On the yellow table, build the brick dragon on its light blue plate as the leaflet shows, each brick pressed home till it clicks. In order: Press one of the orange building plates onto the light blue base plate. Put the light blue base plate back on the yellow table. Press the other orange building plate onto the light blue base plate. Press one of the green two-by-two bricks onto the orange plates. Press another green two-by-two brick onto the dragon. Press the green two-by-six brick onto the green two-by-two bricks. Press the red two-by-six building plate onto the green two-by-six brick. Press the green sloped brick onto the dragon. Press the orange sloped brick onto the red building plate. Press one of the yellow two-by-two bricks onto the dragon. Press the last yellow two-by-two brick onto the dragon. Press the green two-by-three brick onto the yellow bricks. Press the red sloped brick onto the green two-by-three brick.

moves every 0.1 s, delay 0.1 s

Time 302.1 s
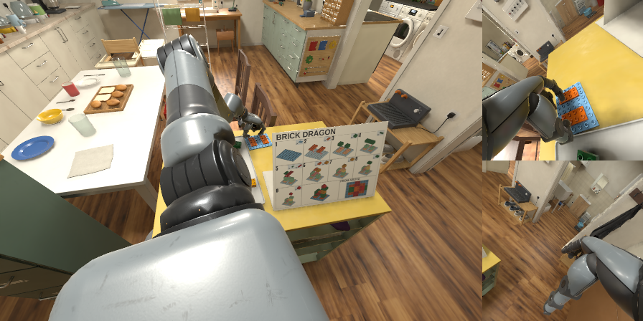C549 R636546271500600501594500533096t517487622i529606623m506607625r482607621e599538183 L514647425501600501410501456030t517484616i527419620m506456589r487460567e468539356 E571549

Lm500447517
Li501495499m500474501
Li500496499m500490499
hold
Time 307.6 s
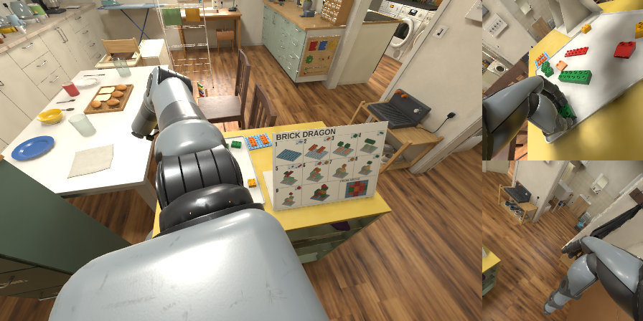C549 R636546271500600501594500533096t517487622i529606623m506607625r482607621e599538183 L433653404500600500401500484027t517475623i526431625m506431624r487460561e456553353 E571549

L508499500m500505499r500499497
L509500500
L508500500
L505501500r500499499
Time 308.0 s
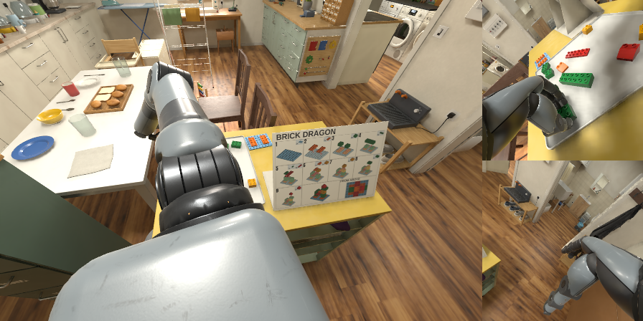C549 R636546271500600501594500533096t517487622i529606623m506607625r482607621e599538183 L436653404500600500401500484027t517475623i526431625m506432624r487459558e457551353 E571549

hold
hold
hold
Lt500495499i500502499m500503499
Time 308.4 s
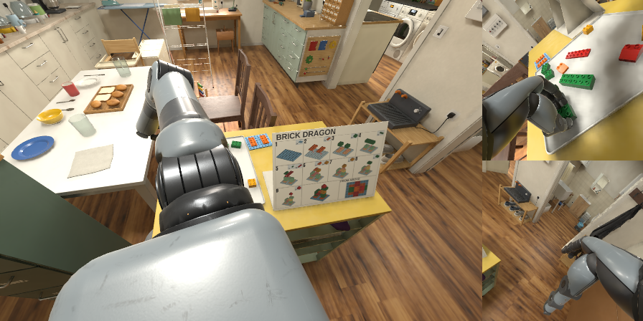C549 R636546271500600501594500533096t517487622i529606623m506607625r482607621e599538183 L437653404500600500401500484027t517475623i526431625m506432624r487458557e458550353 E571549

Lt500501500i500501500m500501500
Li500499500m500499500
Lt500501500i500498500m500498500
Lt500501500i500497500m500497500
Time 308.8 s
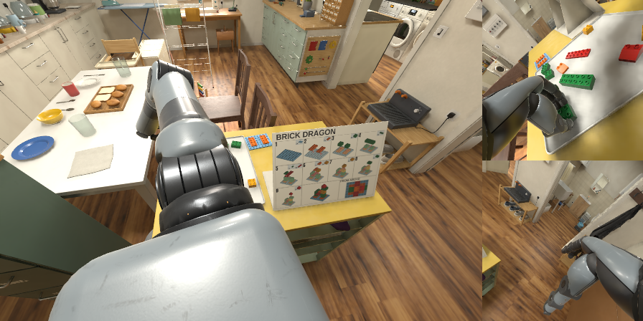C549 R636546271500600501594500533096t517487622i529606623m506607625r482607621e599538183 L437653404500600500401500484030t517477623i526430625m506431625r487458557e458550353 E571549

Lt500503500i500497500m500497500
Lt500506500i501494500m500494500r500501504
Lr500501505
Li500497500r500500506
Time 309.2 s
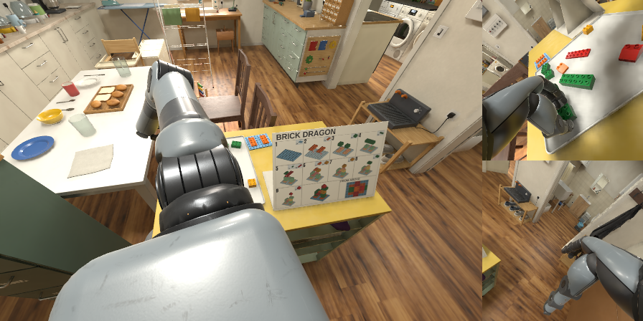C549 R636546271500600501594500533096t517487622i529606623m506607625r482607621e599538183 L437653404500600500401500484039t517480623i526425625m506426625r487459559e458550353 E571549

Lr500501506
L500501500r500501505
L500503500
hold
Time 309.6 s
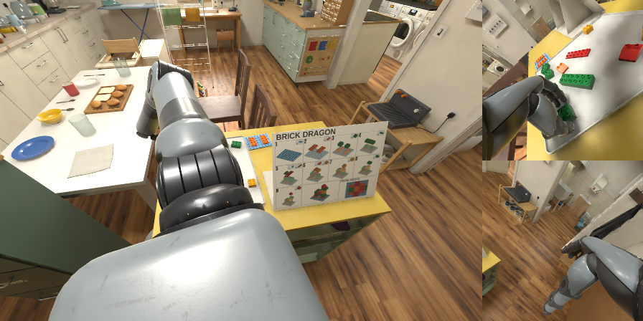C549 R636546271500600501594500533096t517487622i529606623m506607625r482607621e599538183 L437653404500600500401500484043t517483623i526424625m506424625r487460566e458551353 E571549

hold
hold
L499500499500499500500t500494500i499505500m500506500
L499500499500497500500t500489500i499511500m500511500
L499500499t500488500i499512500m500512500
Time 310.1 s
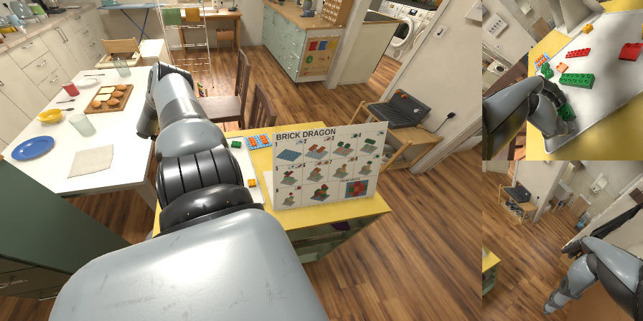C549 R636546271500600501594500533096t517487622i529606623m506607625r482607621e599538183 L437654404500600500401500483041t517482623i526424625m506425625r487460566e458551353 E571549

Lt500490500i499511500
Lt501492498i500503499m500503498r500500499
Lt503481494i500507497m500507496r500500497
Lt504472490i499510495m500511494
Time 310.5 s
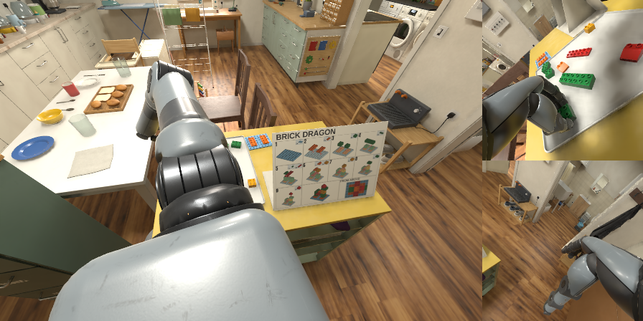C549 R636546271500600501594500533096t517487622i529606623m506607625r482607621e599538184 L437654404500600500402500481028t516476624i525432626m506432626r487460566e458551354 E571549

L500499500t503474491i499512496r500500497
L501492500t503473491i499516496m500515495r500500497
L504484501
L513479504r500500497
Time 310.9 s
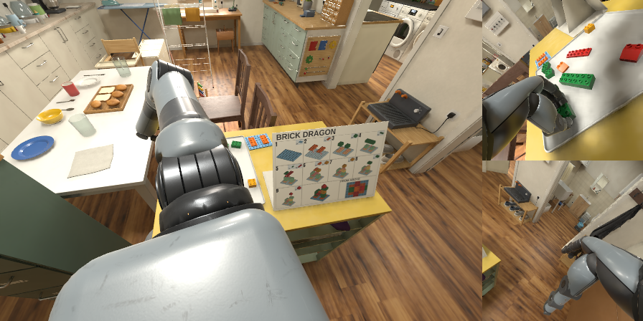C549 R636546271500600501594500533096t517487622i529606623m506607625r482607621e599538183 L437653404500600500402500481026t517474623i526431624m506432624r487460562e458549353 E571549

L524478506500499500500
L537480509r500499497
L546483511500499500500
L550487513500499500500
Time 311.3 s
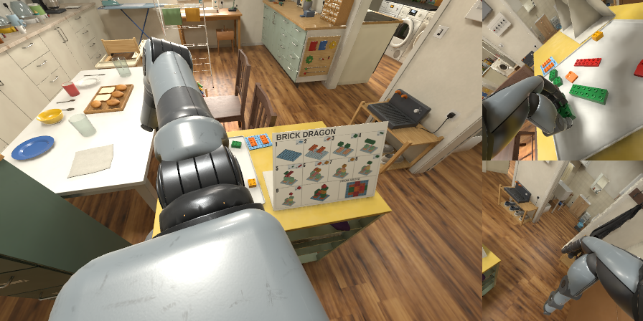C549 R636546271500600501594500533096t517487622i529606623m506607625r482607621e599538184 L447644407500600500402500480026t517474623i525432625m506432625r487459559e460538353 E571549

L551489513500499500500t503472490r500499498
L551492513500499500500
L551494513500498499500
L552497513
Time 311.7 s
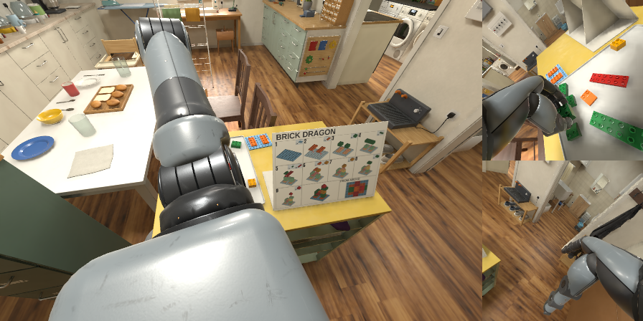C549 R636546271500600501594500533096t517487622i529606623m506607625r482607621e599538184 L468639412499600500402499479026t516474623i525432625m506432625r487458557e462529351 E571549

L552498513501499500500
L552500513501499500500
L551502513
L550505512500498499500
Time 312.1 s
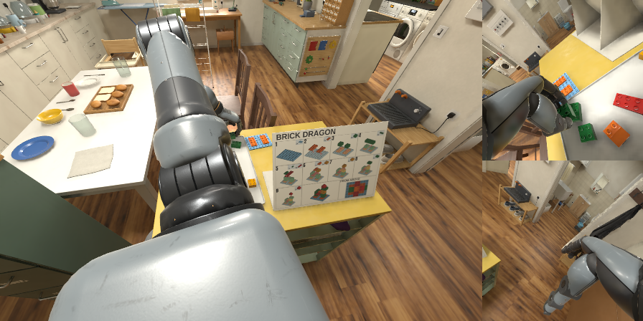C549 R636546271500600501594500533096t517487622i529606623m506607625r482607621e599538183 L491638418499600500403499476026t516474623i525432625m506432625r487458556e463530352 E571549

L546509511
L537513509
L528515507501499500500
L515515503e509513505
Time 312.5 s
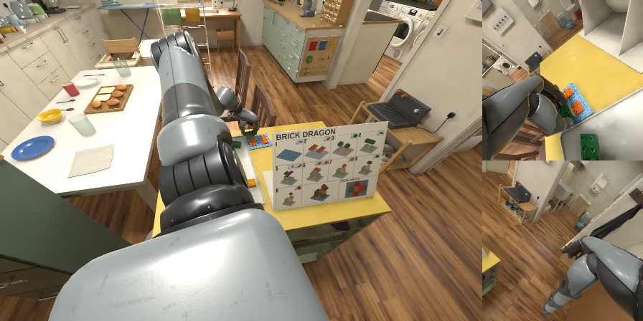C549 R636546271500600501594500533096t517487622i529606623m506607625r482607621e599538183 L510642422500600500403500475026t516474623i525432625m506432625r487458556e466538355 E571549

L506513501
L501507500
L499503499
hold
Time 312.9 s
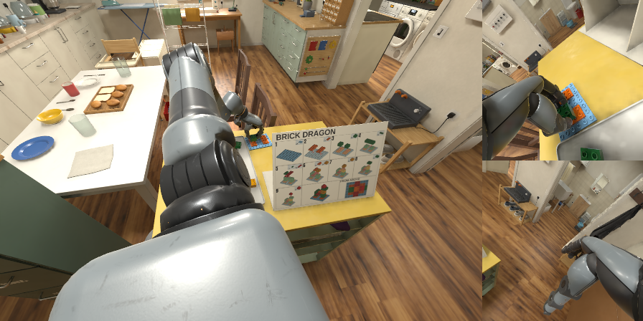C549 R636546271500600501594500533096t517487622i529606623m506607625r482607621e599539183 L514648423500600500404500474026t516474623i525432625m506432625r487458556e469543357 E571549

hold
L500504500
L500507501500502500500
L500507500
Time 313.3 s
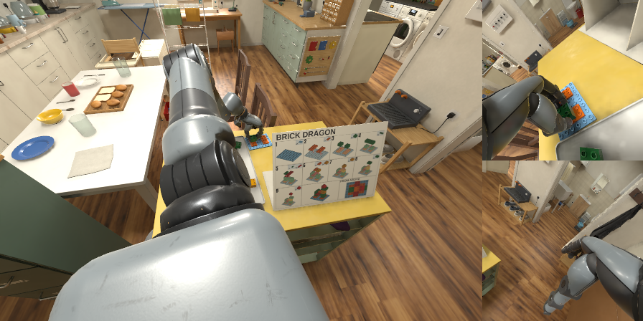C549 R636546271500600501594500533096t517487622i529606623m506607625r482607621e599539184 L514649424500600500403500474026t516474623i525432625m506432625r487458556e469543357 E571549

L500505500
L500505500
L500507500
L500512499
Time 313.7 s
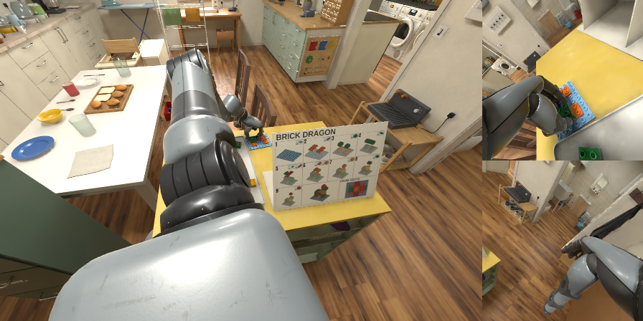C549 R636546271500600501594500533096t517487622i529606623m506607625r482607621e599539184 L514651424500600501403500475026t516474623i525432625m506432625r487458556e470546357 E571549

L500517499
L500515500
hold
hold
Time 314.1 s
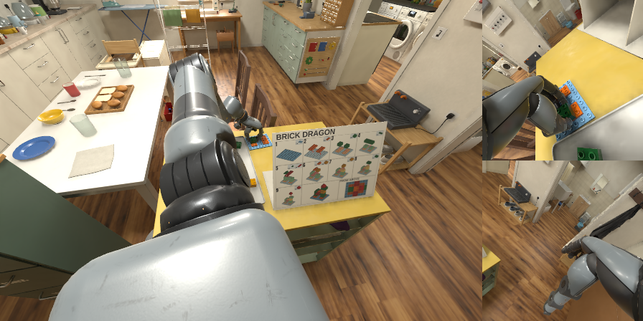C549 R636546271500600501594499533096t517487622i529606623m506607625r482607621e599539185 L515652425501600501403501475026t516475623i525433624m506433624r487458556e471548359 E571549

L499514499
L499513499t503478494i499511497m500510496r500499500
L499506499500500500500t501492498i500504499m500504499r500499500
L500499500t500501500i500499500m500499500r500501500
L500498500t500501500i500499500m500499500r500501500
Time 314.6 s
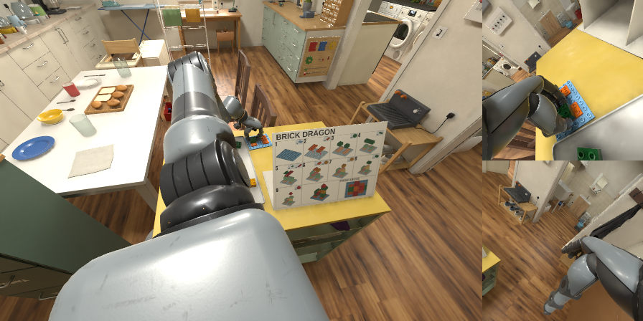C549 R636546271500600501594500533096t517487622i529606623m506607625r482607621e599539184 L514652424501600502403501475027t516475623i525432625m506432624r486457556e470547358 E571549

L500497500t500501500i500498500m500498500
L500491499t500502500i500498500m500498500
L500484497t500505500i501495500m500495500r500500502
L496480491500501500500t501507500i501494500m500493500r500501505
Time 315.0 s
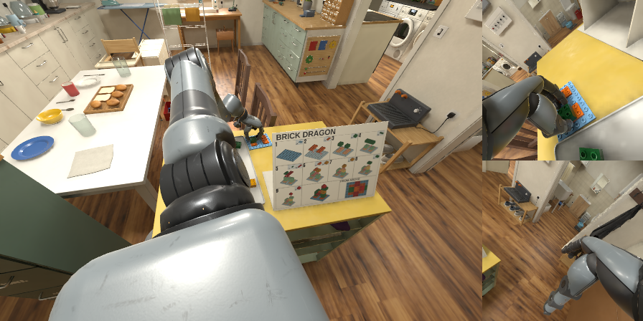C549 R636546271500600501594500533096t517487622i529606623m506607625r482607621e599538183 L514649424500600501403501475032t516478623i526429625m506430625r487458556e470545357 E571549

L490480484500503500500t501505500m500495500r500502506
L480484475500505500500r500502506
L471489469499506500500r500500505
L463494470499507500500r500500504
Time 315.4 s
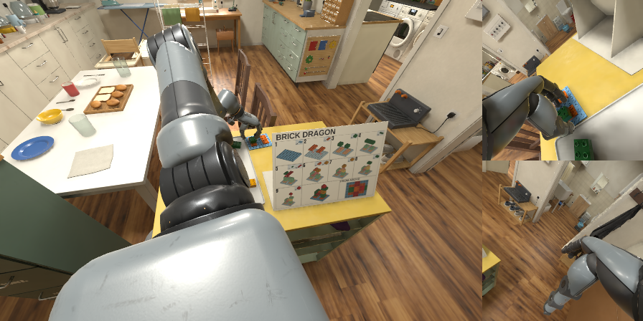C549 R636546271500600501594500533096t517487622i529606623m506607625r482607621e599538183 L508642415500600502402501480043t517483623i526424625m506424625r487460563e465534354 E571549

L458497477499508500500
L456501487498508500500t500499500
L458504496498507500500
L464507501499507500500
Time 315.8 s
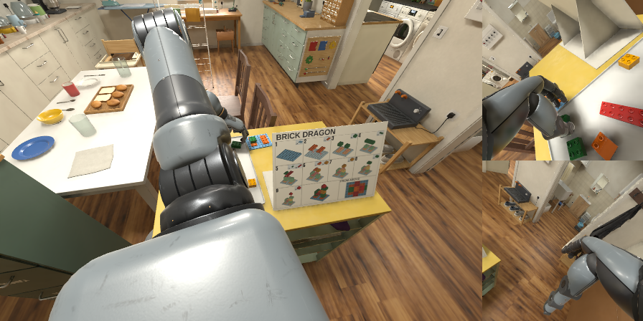C549 R636546271500600501594500533096t517487622i529606623m506607625r482607621e599538184 L491641408501600501400501491043t517483623i526424625m506424625r487460566e463527351 E571549

L473509504499507501500
L483510503499505501500
L493510502500503500500
L498506500
